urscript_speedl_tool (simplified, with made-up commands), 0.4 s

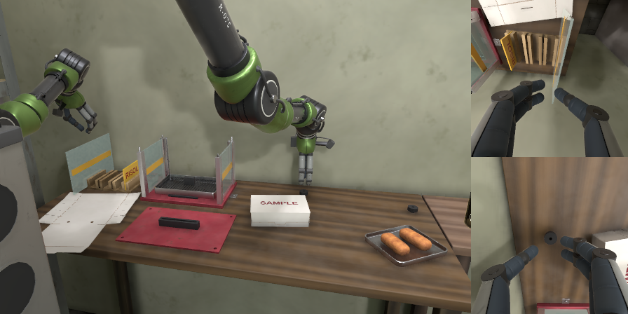R 210 425 1019, 0 100 0, -14 0 -99, 34, tips 0 -26 145, 12 25 146, -12 25 147. L -501 271 1111, 12 90 41, -97 1 24, 14, tips 0 16 145, 12 -15 146, -12 -15 146. Base. Camera 488, -1 33 94, 100 2 0

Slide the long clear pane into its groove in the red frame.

right: speedl(in_tool([0.000, 0.000, 0.000, 0.00, 0.00, 0.00]), a=5)
right: rq_move(187)
right: set_thumb([0.000, 0.000, 0.000])
right: set_index([0.000, 0.000, 0.000])
right: set_middle([0.000, 0.000, 0.000])
left: speedl(in_tool([0.001, 0.024, 0.060, -0.03, 0.02, 0.01]), a=5)
left: rq_move(225)
left: set_thumb([0.000, 0.000, 0.000])
left: set_index([0.000, 0.000, 0.000])
left: set_middle([0.000, 0.000, 0.000])
set_base([0.000, 0.000, 0.000])
